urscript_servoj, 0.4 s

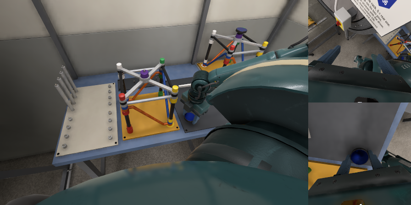R joints 74 95 -111 118 -109 57 125, 269 -435 22, 0 0 -100, -99 11 0, 51. L joints 76 129 8 125 151 -110 41, 108 322 525, 54 -2 -84, 9 -99 8, 110. Torso joints 484. Base. Head -42 48. Camera 88 -53 554, 50 -45 -74, -67 -74 0
servoj([1.2906, 1.6523, -1.9407, 2.0669, -1.8966, 0.9948, 2.1842]) # right
rq_move(137) # right
servoj([1.3221, 2.2470, 0.1359, 2.1823, 2.6308, -1.9253, 0.7144]) # left
rq_move(0) # left
set_torso([0.484])
set_base([0.000, 0.000, 0.0000])
set_head([-0.7328, 0.8382])

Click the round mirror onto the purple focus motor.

servoj([1.4404, 1.7791, -1.8088, 2.1872, -1.7671, 1.2553, 2.1056]) # right
rq_move(160) # right
servoj([1.3175, 2.2484, 0.1386, 2.1786, 2.6307, -1.9253, 0.7129]) # left
set_torso([0.483])
set_head([-0.7304, 0.8379])
